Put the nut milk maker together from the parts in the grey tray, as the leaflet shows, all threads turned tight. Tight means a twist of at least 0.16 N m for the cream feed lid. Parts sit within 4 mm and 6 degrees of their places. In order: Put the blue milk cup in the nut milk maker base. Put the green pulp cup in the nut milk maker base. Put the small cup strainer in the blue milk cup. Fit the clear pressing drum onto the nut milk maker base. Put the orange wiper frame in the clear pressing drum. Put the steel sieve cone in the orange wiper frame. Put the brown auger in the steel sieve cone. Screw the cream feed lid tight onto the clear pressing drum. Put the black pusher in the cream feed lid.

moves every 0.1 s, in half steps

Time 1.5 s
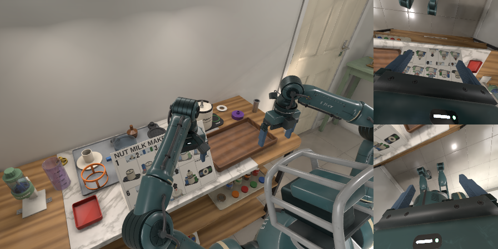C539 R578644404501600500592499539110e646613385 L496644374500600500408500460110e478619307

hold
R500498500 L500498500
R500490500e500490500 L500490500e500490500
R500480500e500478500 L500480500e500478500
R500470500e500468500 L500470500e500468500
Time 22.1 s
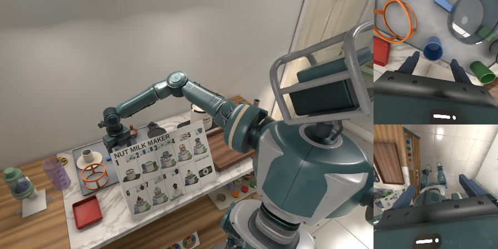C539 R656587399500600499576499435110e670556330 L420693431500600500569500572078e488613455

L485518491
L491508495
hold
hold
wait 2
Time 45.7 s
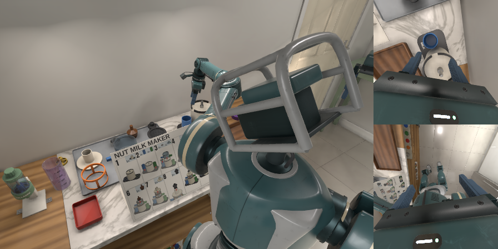C539 R620587376500600499576499435110e633556307 L503672520479598499498500600068e540613449

hold
hold
hold
L478504493500504500500
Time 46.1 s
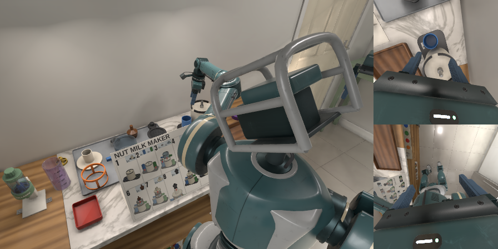C539 R619587376500600499576499435110e633556307 L502672519479598500499500600068e540613449

L452510483500506500500
L428514475500510500500
L413518468500512500508
L405520466500512500500
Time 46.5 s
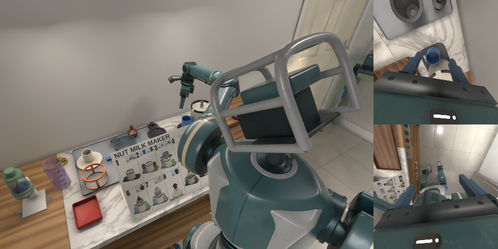C539 R619587376500600499576499435110e633556307 L485675513479598501507500600073e538612450

L403520465500514500500
L403520465500514500500
L403520465500514500500
L403520465500514500500
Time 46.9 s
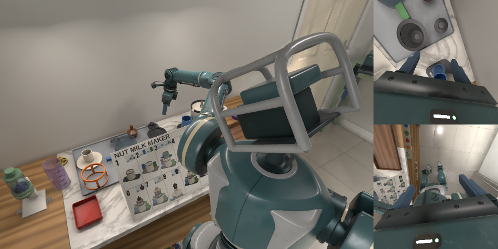C539 R619587376500600499576499435110e633556307 L464680505480598503517500598076e530612453

L403520468502512501500
L402520466502512501500
L403520465500514500500
L403520465500514500500
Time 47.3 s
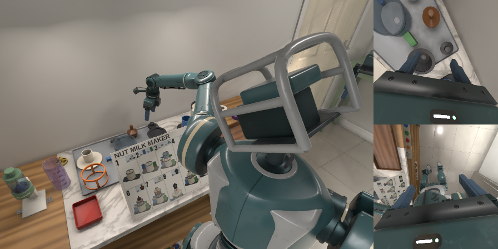C539 R619587376500600499576499435110e633556307 L442684498480598505527500596076e517611455

L405518466500514500500e424498504
L405518466500514500500e419500500
L403518468502514501500
L402520466502512501500
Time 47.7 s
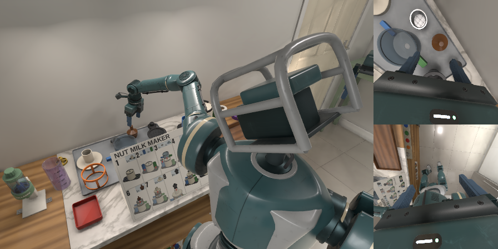C539 R619587376500600499576499435110e633556307 L421688490481598508537500593076e499612456

L405520466502512501500
L409522467500512500500
L417522470500512500500
L430522476502510501500
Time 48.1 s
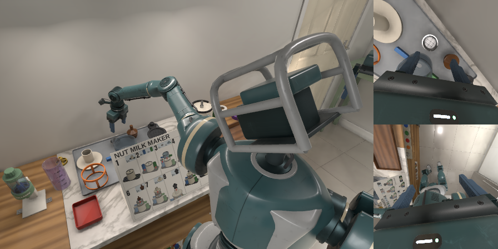C539 R619587376500600499576499435110e633556307 L401693483482598509546500589076e480617451

L448520482502508501500
L466520489
L481518492500502500500
hold
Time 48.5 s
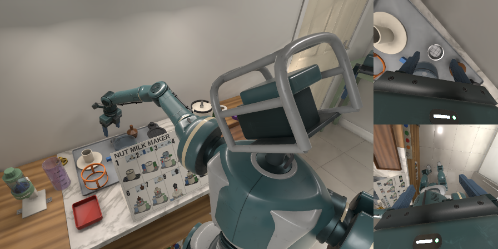C539 R619587376500600499576499435110e633556307 L395698481482598510548500587076e471620448

L500502500
L500500500
hold
hold
L500522503
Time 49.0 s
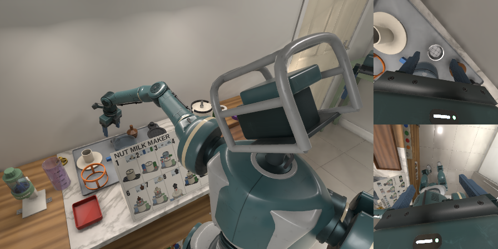C539 R619587376500600499576499435110e633556307 L395698481482598510548500587076e470621447

L502546504
L500560503
L500562503
L500556503
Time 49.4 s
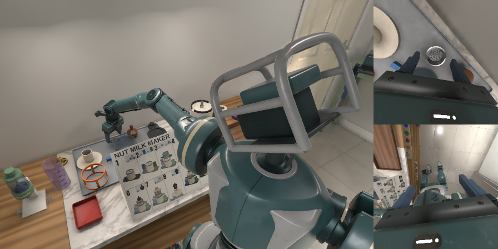C539 R619587376500600499576499435110e633556307 L395711481482598510548500588076e467627445

L502546501
L500532500
L500522500
hold
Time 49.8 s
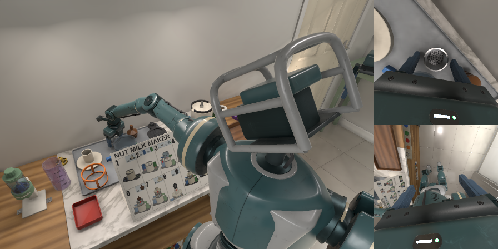C539 R619587376500600499576499435110e633556307 L395718481482598510548500587076e464632443

hold
L500500500
L500500500500500500477
hold
hold
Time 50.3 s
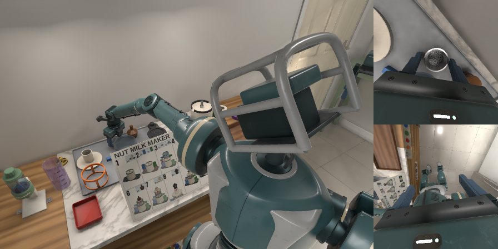C539 R619587376500600499576499435110e633556307 L395718481482598510548500587063e464632443

hold
hold
hold
L500500500500500500496
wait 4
L500478500
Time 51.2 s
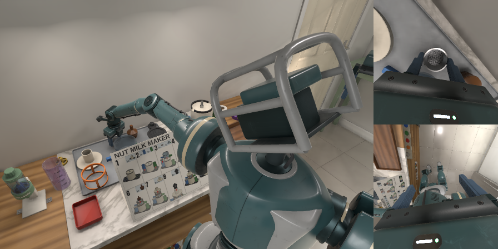C539 R619587376500600499576499435110e633556307 L395718482482598510548500587056e464632443

L500452500
L504428501
L510412503499498502500
L527410511499490502500
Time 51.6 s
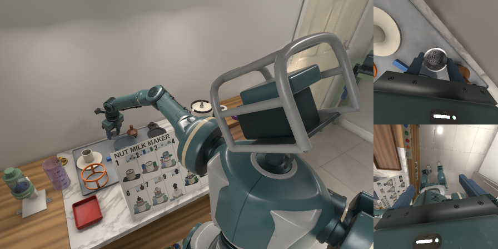C539 R619587376500600499576499435110e633556307 L396703482482598510548500588056e470622447

L548420520500484500500
L570442527498478499500
L585464534498474499500
L591482536497472500500
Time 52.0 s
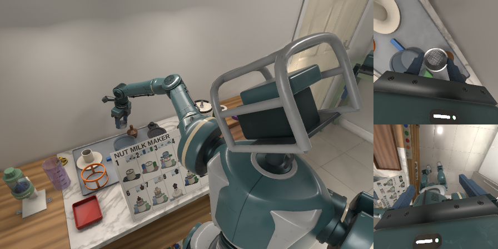C539 R619587376500600499576499435110e633556307 L410689488480598507533500594056e486614453

L594492535497470500500
L594498535498470499500
L596500537500470500500
L594500535500470500500
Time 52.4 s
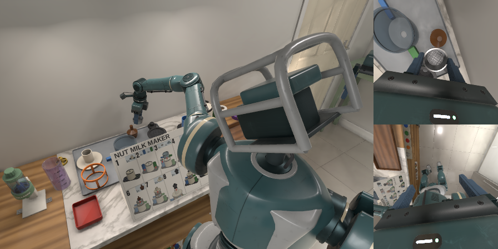C539 R619587376500600499576499435110e633556307 L431688496479598502511500599056e504615456

L594498535498472499500
L594498535498470499500
L594498538500470500500
L594498538500470500500
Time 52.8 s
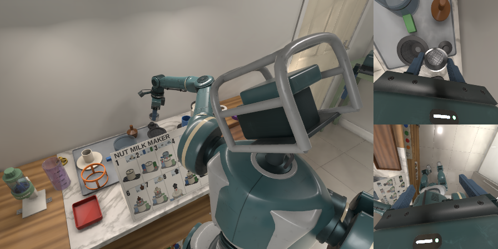C539 R619587376500600499576499435110e633556307 L452688504479598497488500599056e518618456

L593498537501470498500
L593500537501470498500
L593500537498470499500
L588500533498472499500
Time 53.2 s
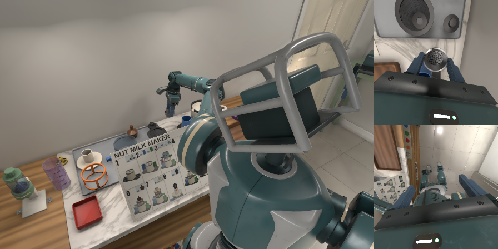C539 R619587376500600499576499435110e633556307 L473688512480598492466501594056e525621455

L579502532500474500500
L567506527500478500500
L552510521501484498500
L536514513501488498500
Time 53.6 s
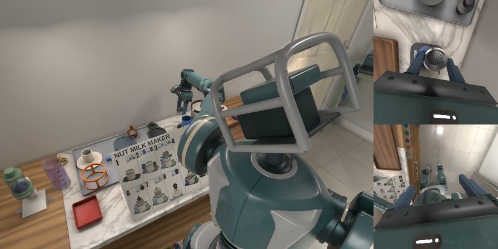C539 R619587376500600499576499435110e633556307 L488689518482598489451500587056e525624455

L519514508
L508508503500498500500
hold
hold
hold
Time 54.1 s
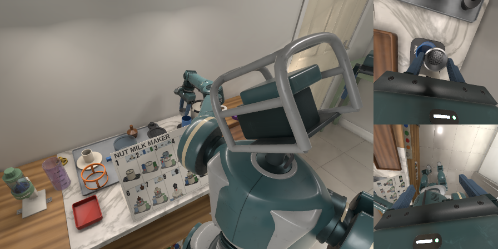C539 R619587376500600499576499435110e633556307 L491691519482598489449500586056e525626455

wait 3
L501500498
L504502495
L505504494
L505504494
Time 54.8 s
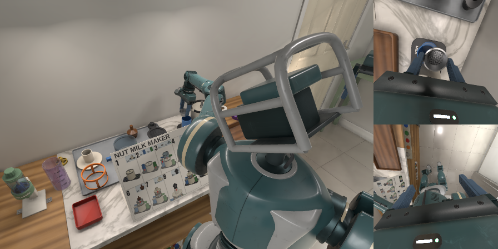C539 R619587376500600499576499435110e633556307 L491691518482598489449500586056e526626454

L503504492
L505504491
L506502492
L506502492
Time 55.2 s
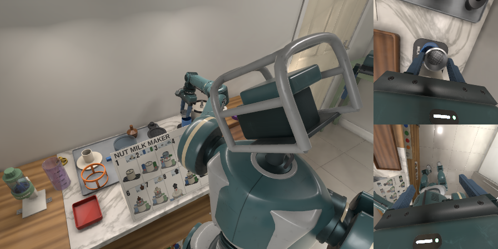C539 R619587376500600499576499435110e633556307 L492692516482598489449500586056e529625454

L503504492
L505504494
L506504492
L506504492
